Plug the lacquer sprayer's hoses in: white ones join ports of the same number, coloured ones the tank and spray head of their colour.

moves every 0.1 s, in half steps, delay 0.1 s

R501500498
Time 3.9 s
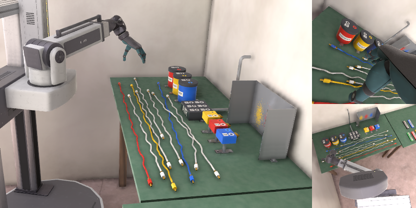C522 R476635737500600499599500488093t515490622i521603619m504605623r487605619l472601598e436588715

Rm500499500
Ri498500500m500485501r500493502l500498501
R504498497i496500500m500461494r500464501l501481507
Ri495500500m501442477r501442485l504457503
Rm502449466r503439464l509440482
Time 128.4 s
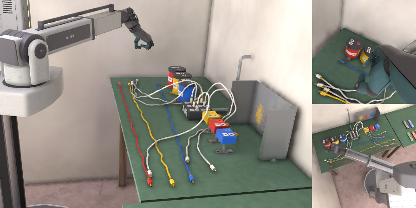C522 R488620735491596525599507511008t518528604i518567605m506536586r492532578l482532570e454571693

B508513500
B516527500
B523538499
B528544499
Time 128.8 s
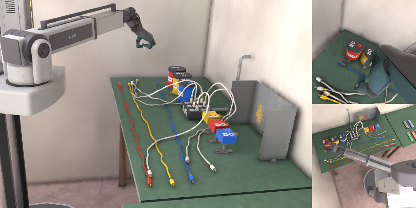C522 R493619742491596525599506511008t518528604i518567605m506536586r492532578l482532570e462572703

B528544500
B525539500
B519530499
B511517499
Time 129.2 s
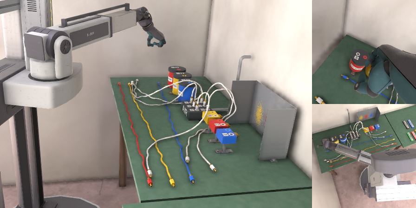C522 R508620759491596525599507511008t518528604i518567605m506536586r492532578l482532570e474571717

hold
hold
hold
hold
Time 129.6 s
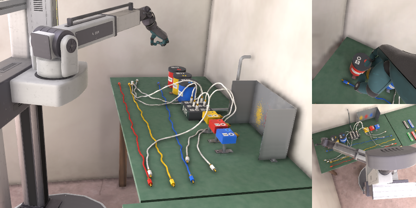C522 R509619759491596525599507511008t518528604i518567605m506536586r492532578l482532570e475571718

hold
hold
hold
R502530496
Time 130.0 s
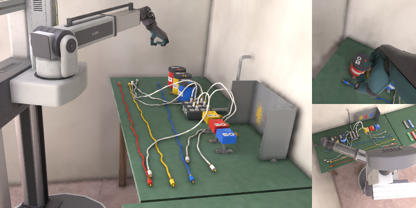C522 R509620760491596525599507511008t518528604i518567605m506536586r492532578l482532570e475571719

R504568497
R505594498
R504608497
R502618496
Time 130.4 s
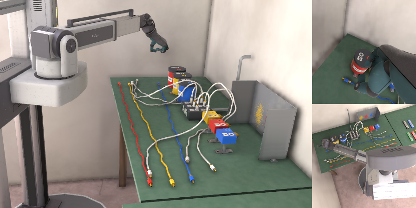C522 R510635760491596525599507511008t518528604i518567605m506536586r492532578l482532570e476588719

R502616496
R504606497502500501500
R504594497
R504574497
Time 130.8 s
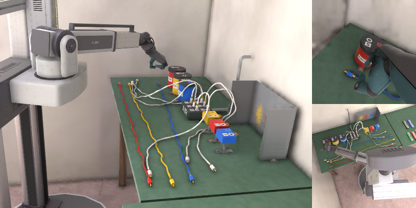C522 R510660760490596525599507511008t518528604i518567605m506536586r492532578l482532570e476608719

R502554496
R502530496
hold
R501500498
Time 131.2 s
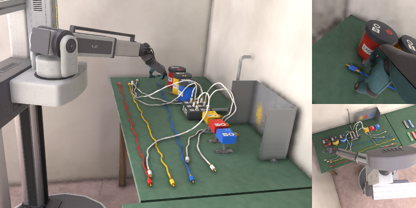C522 R510670760491596525599507511008t518528604i518567605m506536586r492532578l482532570e476615719

hold
R502502501
R508516515
R513532527
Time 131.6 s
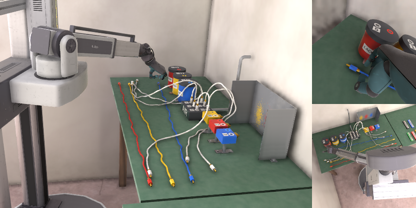C522 R511673762490596525599507511008t518528604i518567605m506536586r492532578l482532570e477616720

R512540524500502500500
R507542513
R503534504500502500500
R502522501
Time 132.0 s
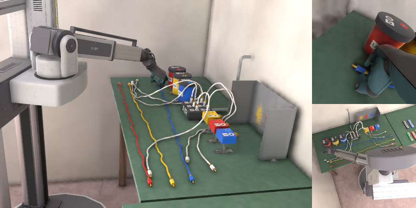C522 R512681765491596525599507510008t518528604i518567605m506536586r492532578l482532570e478624725

R501512498
R501504498
hold
Ri499501501
Rt500502500i500499501
Rt499505500i500496500
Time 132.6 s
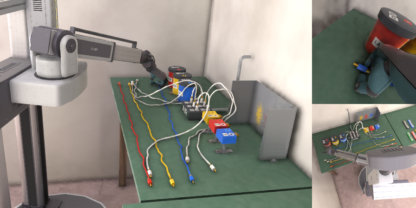C522 R512682765491596525599507510007t518528604i518566604m506536586r492532578l482532570e478625725

hold
Rt500504500i501496500
Ri500496500
Rt500502500i500496500
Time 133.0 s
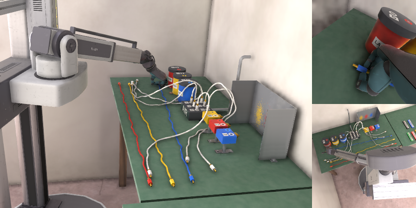C522 R512682765491596525599507510000t518533604i519561604m506536586r492532578l482532570e478625725

Rt500500499i500500501
Rt500501498i500498499r500499499
Rt501504497i501495497m501499496r500499496l501499497
Rt501507497i501493496m501498496
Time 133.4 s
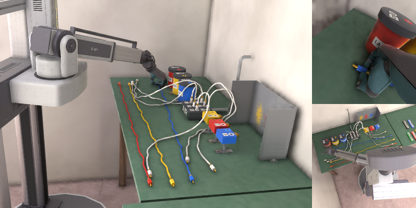C522 R512682765491596525599507510000t518534603i519560604m506536585r492531577l482532569e478625725

R501498498m500498496r500499496l502499496
R501490498t500507498i501492497m500498496r500499496l502500496
R501482498t500507497i501492496m500498496r500499496l502500496
R501476498i501494498m500499496r500499496l501499496
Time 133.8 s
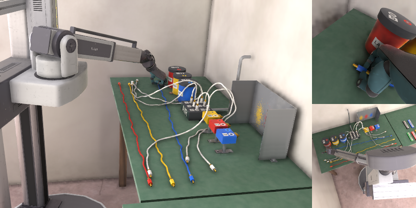C522 R512680765491596525599507509000t518535604i519557603m507533579r492530572l484531563e478624725

R503472499t500505497i500497499m500499496r500499496l500499496
R503468499t500504498i500498500m500499496r500499496
R502468496m500500496r500499496
R502478496i501497498l500501499
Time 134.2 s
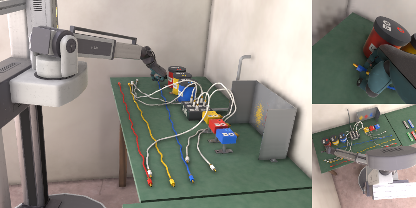C522 R512674765491596525599507509000t518536605i519558604m507532575r492529568l483530560e478618724

Rt500503497r499500497l501501500
hold
hold
hold
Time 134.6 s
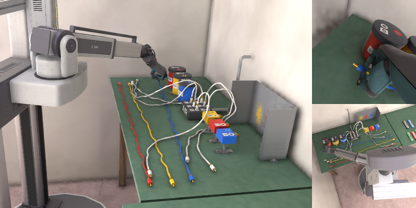C522 R512673765491596525599507510000t518536604i519558604m507533574r492529567l483531559e478617724

R500458500499490488500t500505496i500495497r500501498
R504418500497480476500t500506496i501493497m500500498
R521404504491472464500t500507495i501492496r500500497l500500499
R542406510486468457500t501509494i502491495m500500497
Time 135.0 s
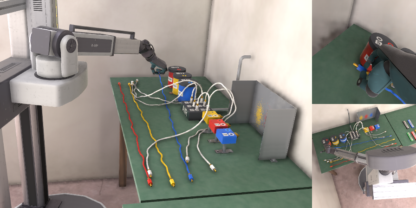C522 R514659766504598521597491523000t518536604i519558604m507533572r492529566l483531558e475608723

R556416513480468454500t501511493i502490494r500500497
R563424509477470453500t501513492i503489493
R561432499475472452500t501514490i503487492r500500498l501500500
R554436487474472453500t501516489i503487491
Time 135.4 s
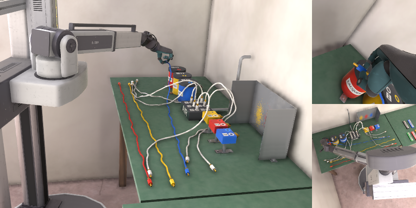C522 R528642767533594509582466547000t518536605i519557603m507533570r492529565l483531557e479601724

R540444464470474453500t501517488i503486491
R528454445466476456500
R522468430465478458500
R519480422463480459500
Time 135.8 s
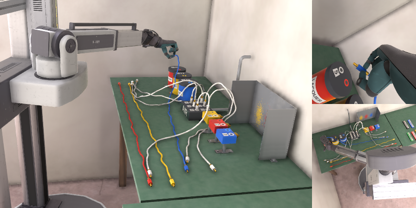C522 R536632757562579497557458571000t519536605i519556603m507533570r492529564l483531557e478599714

R517488417459482461500
R518494415456482462500
R520498412455484464500
R523500406454486466500t500513490i502491494m500500499
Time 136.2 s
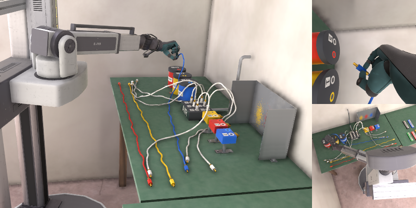C522 R540629738583554485535471589000t519536605i519556603m507533570r492529564l483531557e477602698

R524502398454488468500t499508493i501495497l501500500
R529502389453490469500
R529502385463494477500
R531504386474498485500
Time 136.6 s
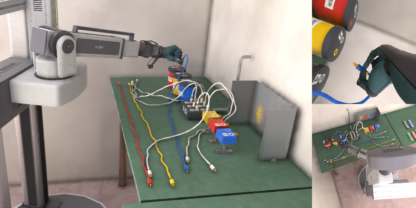C522 R546629715593529479523495597000t518537605i520558604m507533570r492529564l483531556e478606679

R535522408486500493500
R540544433t500508494
R538552461
R529548483t500509493i501492496
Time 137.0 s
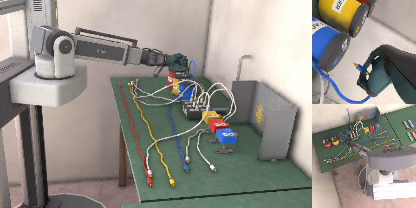C522 R554636700594524478523500597000t518537604i520558604m507532570r492529564l483531556e484613667

R517528493t500511492i501490495
Rt500510493i501491496
R501500498t500508494i501493497
hold
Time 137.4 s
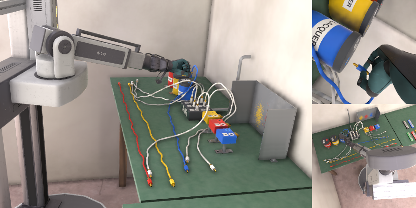C522 R556640699594524477523500597000t517537605i519558604m507532570r492529564l483531556e486616666

hold
R504510496
R508520493
R507518495
